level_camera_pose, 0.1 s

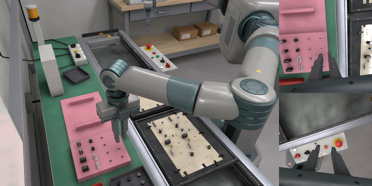R 53 510 1290, 0 100 0, 4 0 100, 36. L -60 596 512, 0 100 1, 89 -1 46, 16. Base. Camera 662, 1 62 79, 100 -1 0
R513628573500600500504500600036 L485649378500600501589499546016 B500500500

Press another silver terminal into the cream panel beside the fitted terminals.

L484651371500600500589500546016
